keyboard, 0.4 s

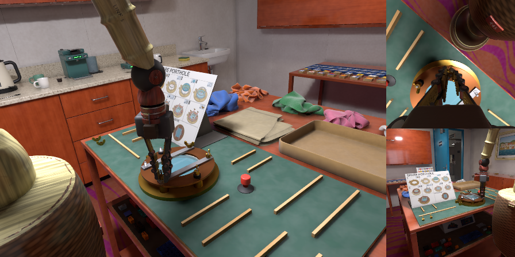R -120 402 630, -1 100 -1, -99 -1 17, 16. Base. Camera 487, -3 40 92, 100 8 0

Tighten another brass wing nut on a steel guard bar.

> a1 z16
